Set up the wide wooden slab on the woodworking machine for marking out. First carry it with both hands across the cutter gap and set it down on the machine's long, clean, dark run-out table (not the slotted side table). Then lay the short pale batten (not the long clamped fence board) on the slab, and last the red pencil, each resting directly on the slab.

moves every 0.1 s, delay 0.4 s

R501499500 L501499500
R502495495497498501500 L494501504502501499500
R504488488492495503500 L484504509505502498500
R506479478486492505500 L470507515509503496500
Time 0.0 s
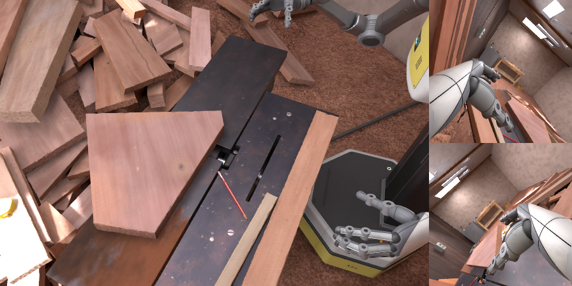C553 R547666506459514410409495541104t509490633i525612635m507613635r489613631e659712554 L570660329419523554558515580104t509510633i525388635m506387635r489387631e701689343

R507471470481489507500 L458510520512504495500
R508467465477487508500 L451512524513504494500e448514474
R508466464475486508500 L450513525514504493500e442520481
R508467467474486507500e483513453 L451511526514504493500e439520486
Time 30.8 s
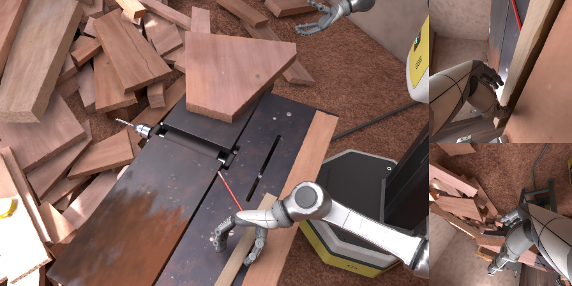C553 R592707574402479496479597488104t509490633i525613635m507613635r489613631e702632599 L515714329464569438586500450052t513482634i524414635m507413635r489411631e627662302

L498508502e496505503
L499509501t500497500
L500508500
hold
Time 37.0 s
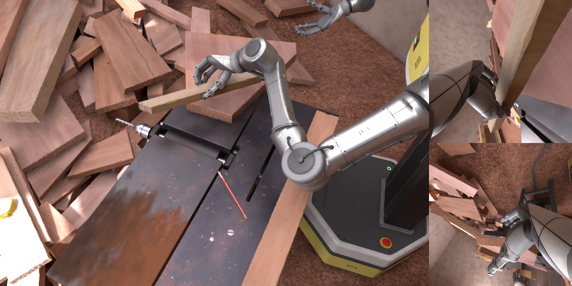C553 R592707574402479496479597488104t509490633i525613635m507613635r489613631e702632599 L492696458436569467540493409028t513486634i523441630m504442625r487445621e558679369

L528499551499507500500
L529498549499508499500
L531499548500508499500
L533498548500507499500
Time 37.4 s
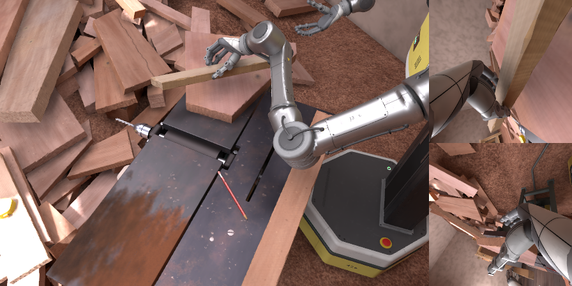C553 R592707574402479496479597488104t509490633i525613635m507613635r489613631e702632599 L501696481433569473530492405028t513486634i523441630m504442625r487445621e555680385

L533499548500507500500
L532499546500507500500
L529506541500507500500
L523513532500505499500
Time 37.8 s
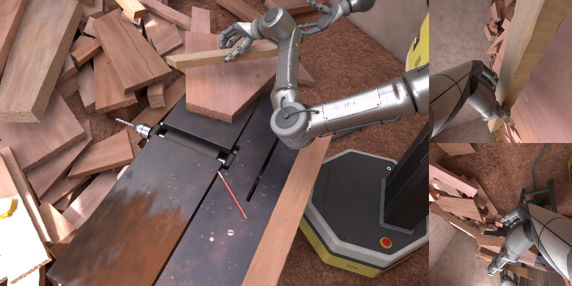C553 R592707574402479496479597488104t509490633i525613635m507613635r489613631e702632599 L513697502431569479520491402028t513486634i523441630m504442625r487445621e555680402

L514522518500503499500e508505513
L506525506
L501522499
L501514498
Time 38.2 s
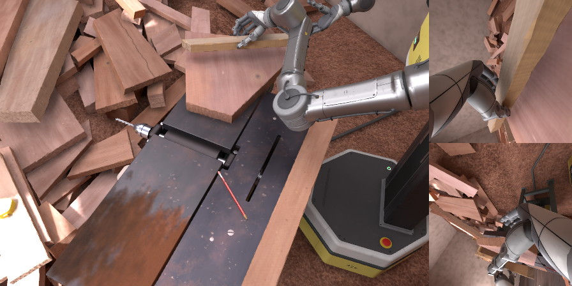C553 R592707574402478496479597488104t509490633i525613635m507613635r489613631e702632599 L525699521429569485511490401028t513486634i523441630m504442625r487445621e558680418

L501506499
hold
hold
hold
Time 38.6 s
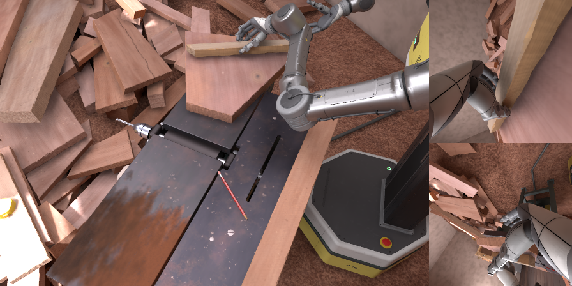C553 R592707574402479496479597488104t509490633i525613635m507613635r489613631e702632599 L527707524430570486509490401028t513486634i523441630m504442625r487445621e561683421

Lt506468494i499511494m501508495r501507495
Lt502489499i500504498m500503498r500503498
L501499498t500501500i500499500m500499500r500500501
L500498498r500499500
L500496498m500499500r500499500
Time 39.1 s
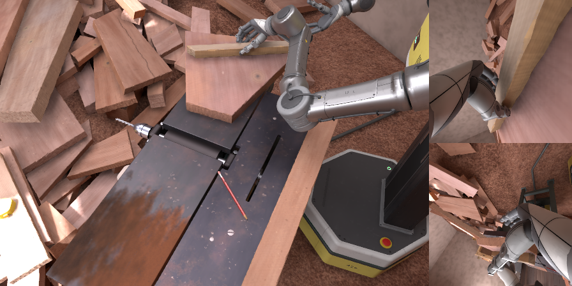C553 R592707574402478496479597488104t509490633i525613635m507613635r489613631e702632599 L527709524430570486509490401028t513486634i523441630m504442625r487445621e562684421

L500494498t500500499i500499500m500499500r500499500
L501484498t500501500i500495501m500495502r500495502
L500474497i501486503m500488505r500486506
L497463493t500500499i501481504m501482507r500480507
